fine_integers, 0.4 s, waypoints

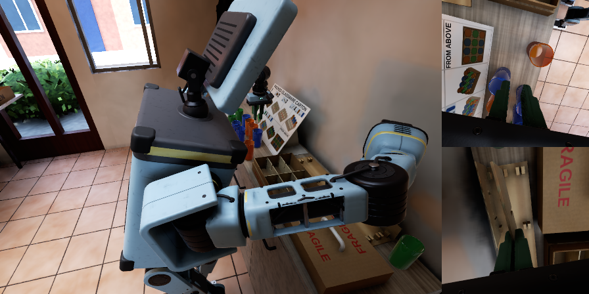R 608 -131 164, 1 0 -100, -99 -11 -1, 2. L 404 371 217, 0 0 -100, -100 3 0, 18. Base. Camera 33 -536 689, 16 82 -56, 98 -21 -3
60849,-13061,16389,-23369,20943,-176,202,40441,37101,21698,21876,-22508,31,1834,0,0,0

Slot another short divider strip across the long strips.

58245,-9049,18693,-27325,15350,-71,2,40471,37084,21731,21878,-22512,33,1834,1,5,-1
